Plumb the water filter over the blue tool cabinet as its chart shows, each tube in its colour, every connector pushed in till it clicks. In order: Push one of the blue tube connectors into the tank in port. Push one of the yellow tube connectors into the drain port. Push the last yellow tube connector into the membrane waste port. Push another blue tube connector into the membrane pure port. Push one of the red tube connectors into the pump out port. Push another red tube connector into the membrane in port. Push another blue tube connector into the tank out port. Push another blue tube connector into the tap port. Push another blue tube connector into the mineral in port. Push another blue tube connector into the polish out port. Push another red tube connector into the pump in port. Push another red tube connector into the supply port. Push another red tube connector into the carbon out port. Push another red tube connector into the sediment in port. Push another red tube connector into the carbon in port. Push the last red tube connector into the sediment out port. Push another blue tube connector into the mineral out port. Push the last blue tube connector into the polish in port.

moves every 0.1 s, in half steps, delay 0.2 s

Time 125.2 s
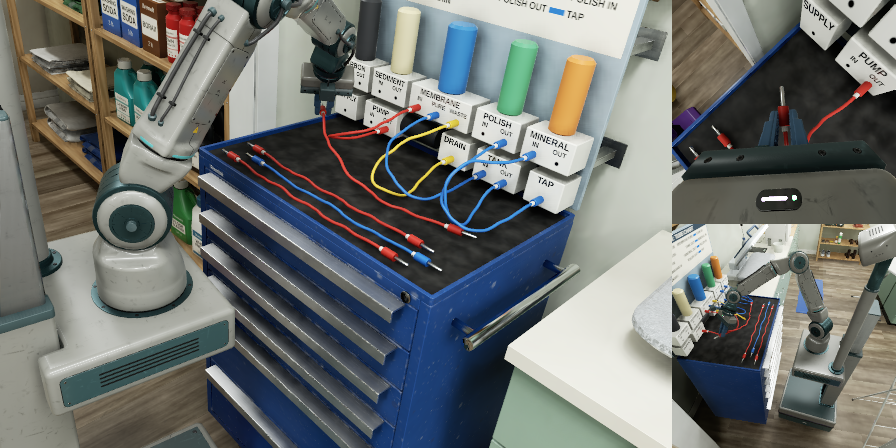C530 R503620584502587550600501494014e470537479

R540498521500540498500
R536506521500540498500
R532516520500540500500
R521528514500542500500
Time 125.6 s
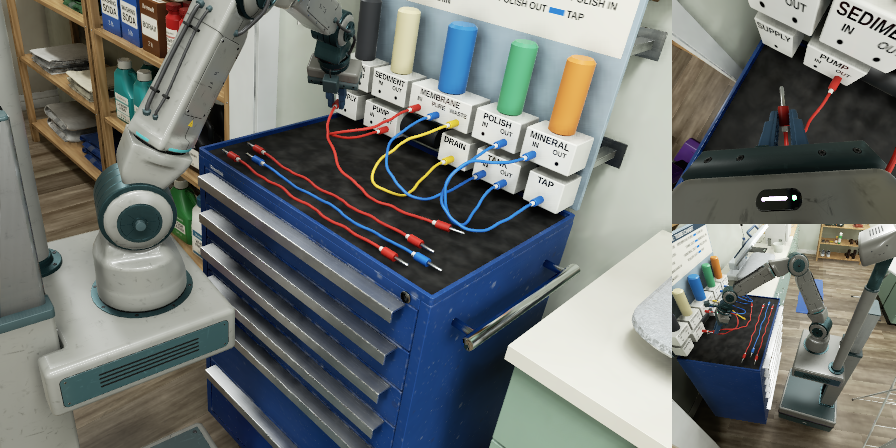C530 R511620588517587547594500466014e466537487

R511540509500542500500
R505546508500540498500
R505548508500538498500
R509542511500534500500
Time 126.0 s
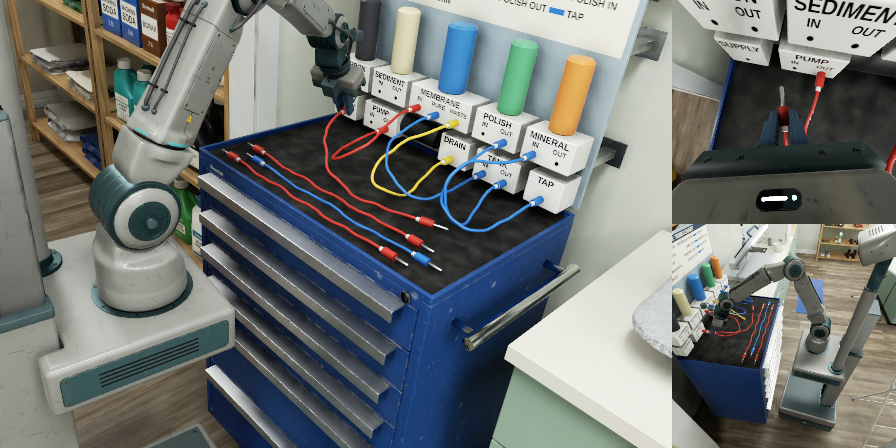C530 R514626591528587541582501443014e462538496

R513534515500526500500
R515520515500514500500
R513510513
R508502505500502500500
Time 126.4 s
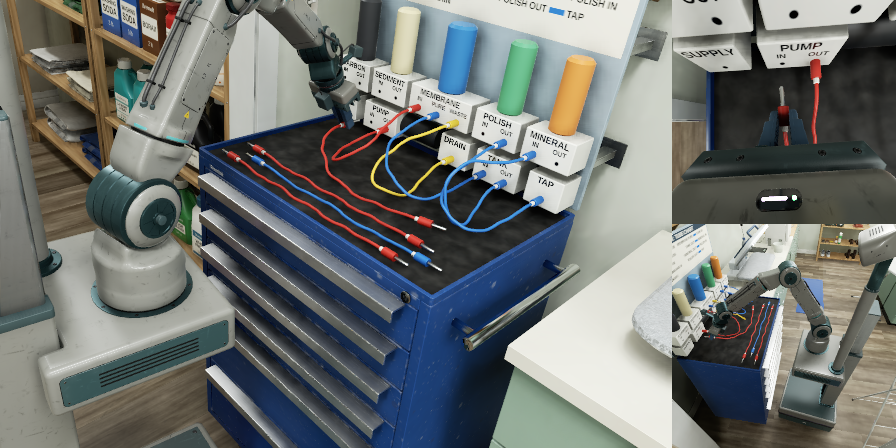C530 R517635594537587534568500426014e459542505

hold
R500500500
hold
R502500502
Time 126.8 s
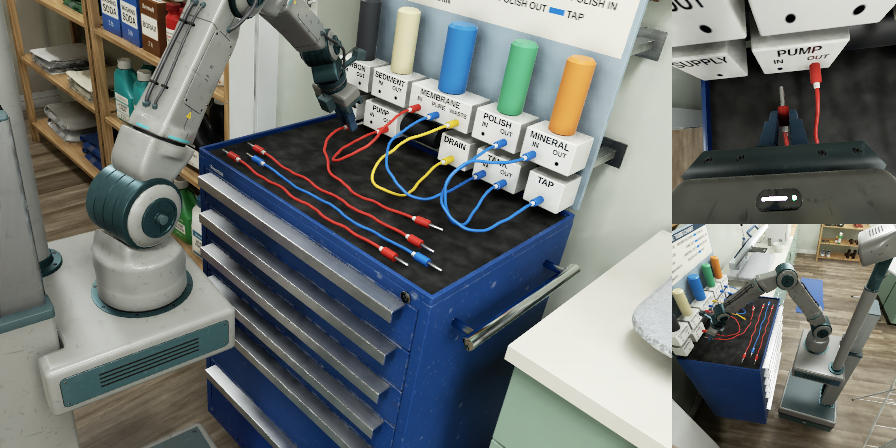C530 R518635595537587534567500426014e460542506

R511500511
R522500520
R524504520
R519506517
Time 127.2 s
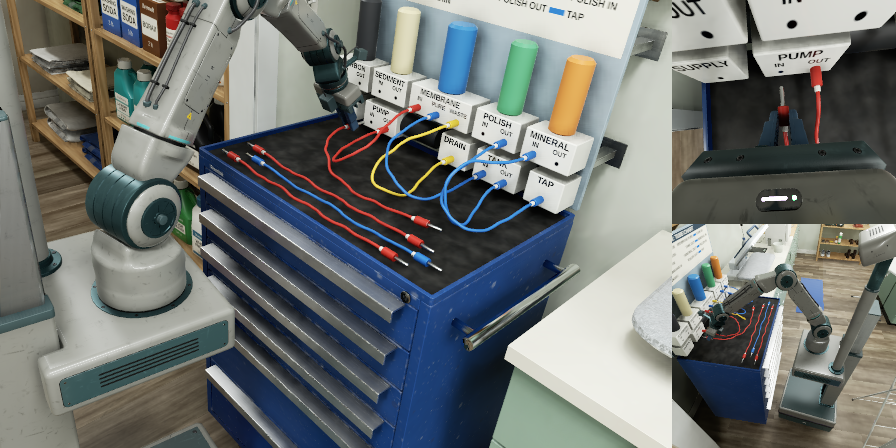C530 R521635597537587533567500426014e462544508

R515506513
R517506515
R524502520
R530498528
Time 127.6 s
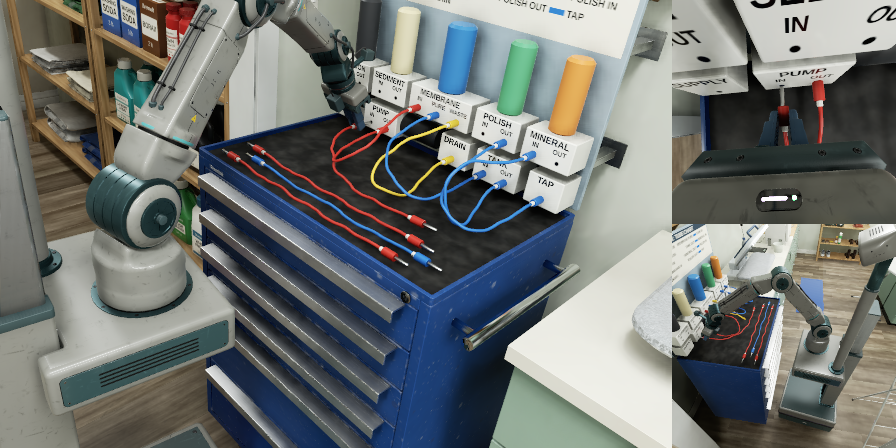C530 R523636600537587533567500426015e465547510

R532500530
R530498528
R528500526
hold
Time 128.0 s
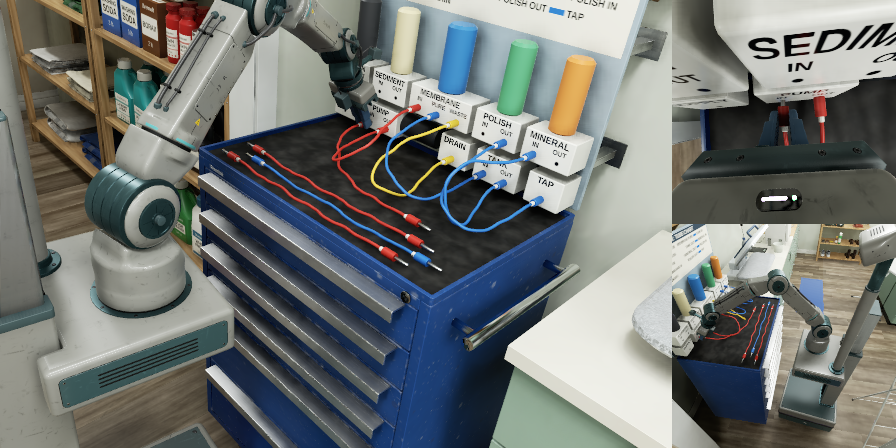C530 R528636604536588532567500426014e469552514

R509498509
R504500506
R504500504
hold
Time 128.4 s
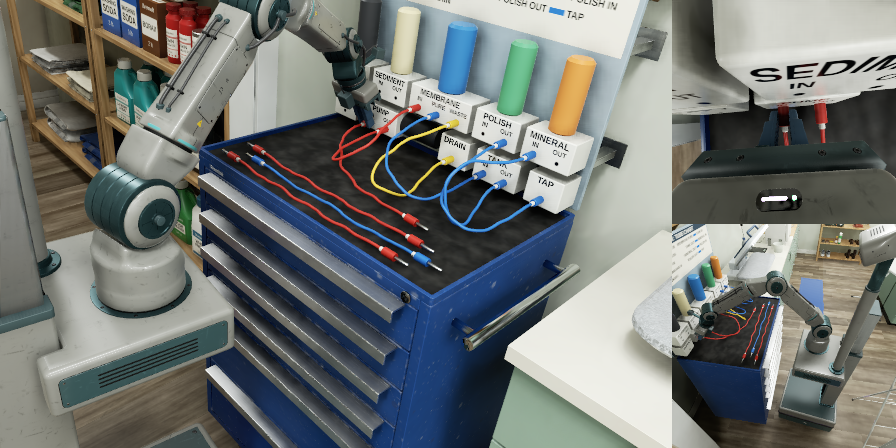C530 R529636605536587533567500426014e469552514

hold
R504498502502500498515
R502498502
R496492496
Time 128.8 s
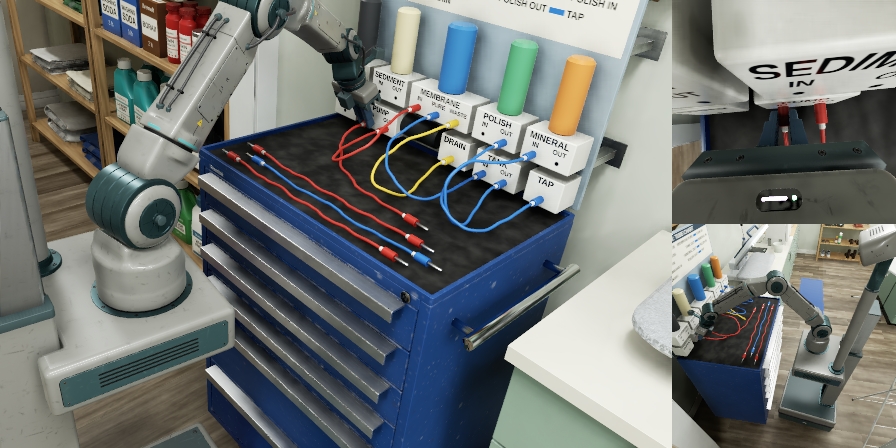C530 R529636605537587533567500426030e469552514

R487480491
R479466486500496500500
R472460478500492500500
R466466473500484500500
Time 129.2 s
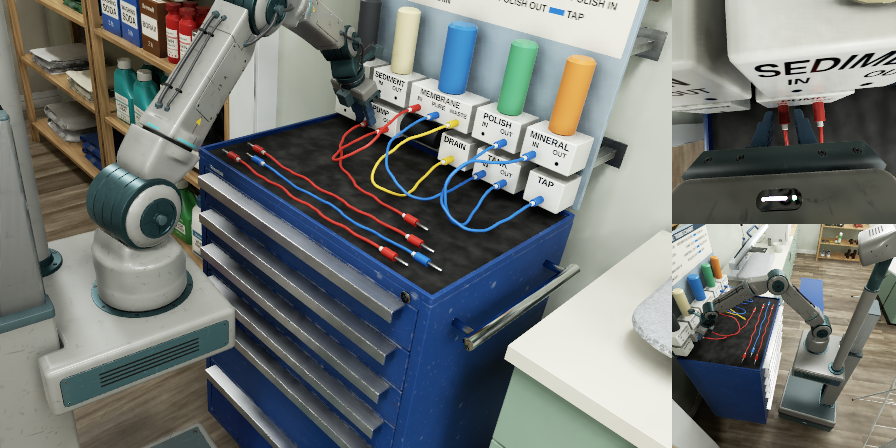C530 R527632603537587534568500426029e467549511

R458480471500476500500
R454494471500470500500
R452502470500464500500
R452504470500462502500
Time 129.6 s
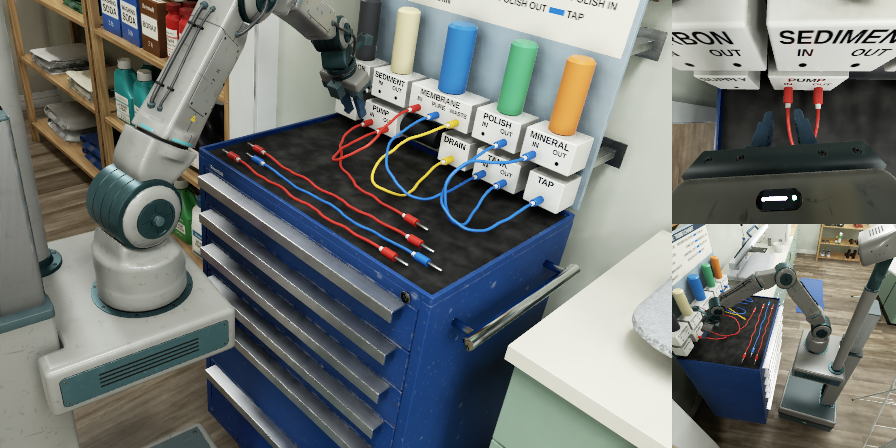C530 R517628597530586540580500441029e464542502

R452504470500462502500
R450504472500462500500
R450506472500460500500e520492452
R450506472500460500500e525496454
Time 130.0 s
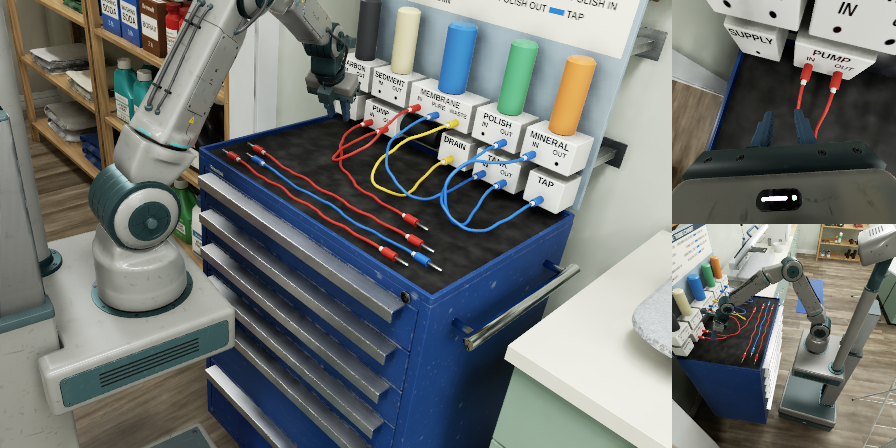C530 R506629591518586547594500465029e466538492

R452506472498462502500
R450504474498462502500
R450504474500462502500
R452504472500462500500
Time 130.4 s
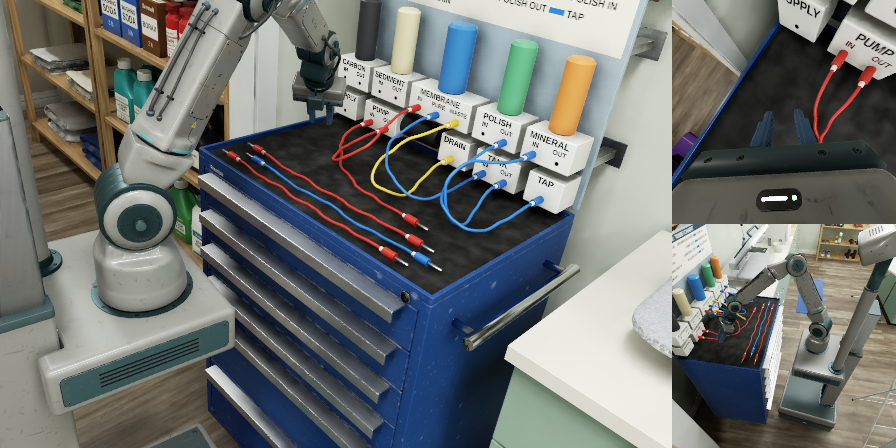C530 R497630586505587549599500489029e470537483

R452506472500460500500
R450506476500460500500
R452506476500462502500
R450504474500462502500
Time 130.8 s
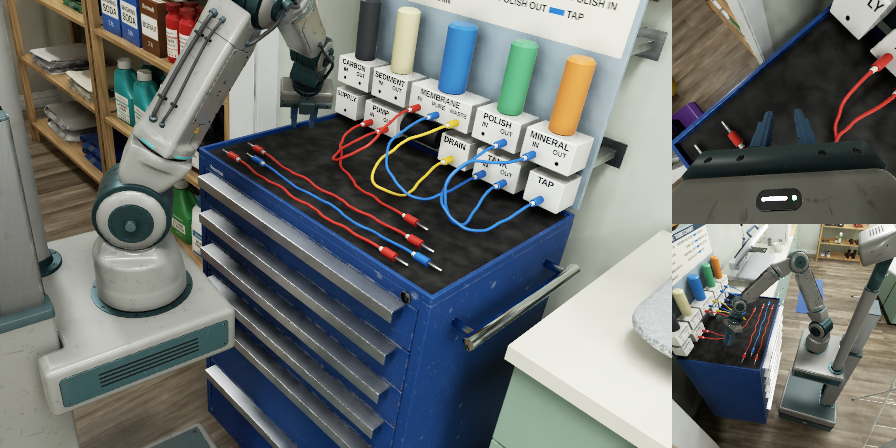C530 R486631580490587549598500521029e474538476

R450506474500462500500
R450506476500462500500
R450504476498462500500
R454504477498462502500
